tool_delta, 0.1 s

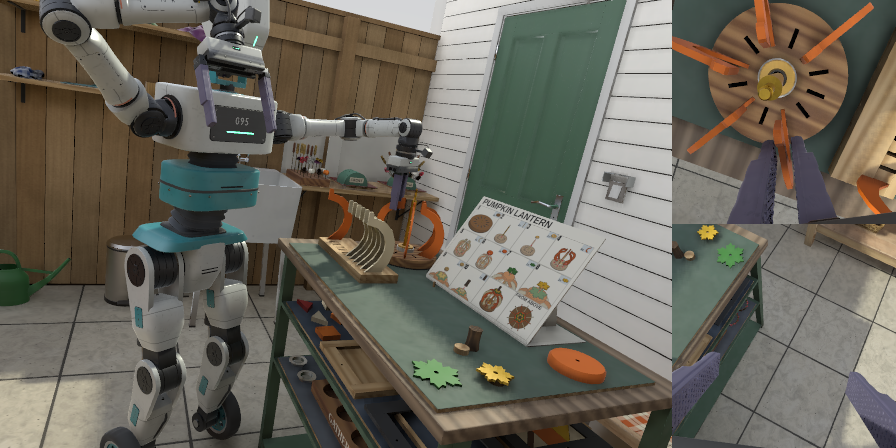R -183 58 976, 33 87 -38, -75 0 -67, 128. L 248 283 1554, 0 100 1, -62 1 -79, 16. Base. Camera 459, 4 24 97, 99 -16 0

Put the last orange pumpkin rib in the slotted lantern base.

L500500474500500500500 B500500500
